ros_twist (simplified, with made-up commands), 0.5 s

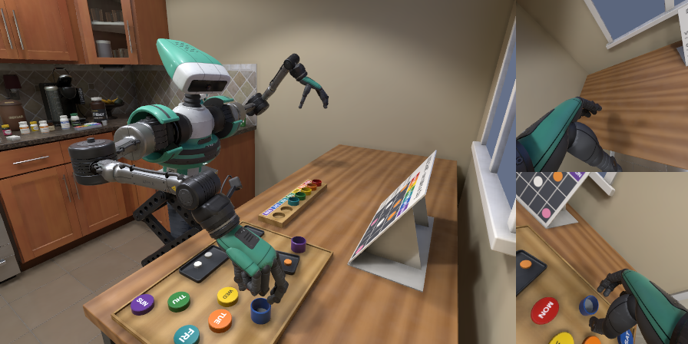R 593 -513 76, 0 1 -100, 100 4 0, 46, tips 15 16 125, 24 77 125, 6 77 125, -10 40 66, -22 39 60. L 430 421 309, 1 0 -100, -91 -42 -1, 96, tips 15 12 123, 21 -106 124, 4 -106 125, -13 -107 122, -28 -104 102. Base. Camera 776 -893 464, -41 85 -34, 90 43 0

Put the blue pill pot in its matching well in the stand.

right_twist: {linear: {x: 0.003, y: 0.008, z: -0.029}, angular: {x: 0.00, y: 0.00, z: 0.00}}
right_gripper: {position: 0.046}
right_thumb: {thumb_x: 0.000, thumb_y: 0.000, thumb_z: 0.000}
right_index: {index_x: 0.000, index_y: 0.000, index_z: 0.000}
right_middle: {middle_x: 0.000, middle_y: 0.000, middle_z: 0.000}
right_ring: {ring_x: 0.000, ring_y: 0.000, ring_z: 0.000}
right_little: {little_x: 0.000, little_y: 0.000, little_z: 0.000}
left_twist: {linear: {x: 0.000, y: 0.000, z: 0.000}, angular: {x: 0.00, y: 0.00, z: 0.00}}
left_gripper: {position: 0.096}
left_thumb: {thumb_x: 0.000, thumb_y: 0.000, thumb_z: 0.000}
left_index: {index_x: 0.000, index_y: 0.000, index_z: 0.000}
left_middle: {middle_x: 0.000, middle_y: 0.000, middle_z: 0.000}
left_ring: {ring_x: 0.000, ring_y: 0.000, ring_z: 0.000}
left_little: {little_x: 0.000, little_y: 0.000, little_z: 0.000}
cmd_vel: {linear: {x: 0.000, y: 0.000}, angular: {z: 0.000}}
